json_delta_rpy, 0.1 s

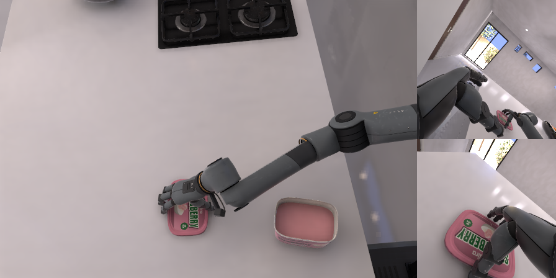R 786 -182 10, 2 2 -100, 100 -10 2, 96, tips 17 -22 118, 30 115 118, 6 118 117, -19 115 117. L 452 223 274, 47 -86 -19, -88 -47 -3, 96, tips 17 13 122, 29 -106 124, 6 -107 125, -18 -107 121. Camera 671 247 1166, 3 -49 -87, -100 6 -7

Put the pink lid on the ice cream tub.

{"right": {"position": {"x": -1.2, "y": 0.2, "z": 9.1}, "rotation": {"roll": -0.2, "pitch": -0.1, "yaw": 0.2}}}
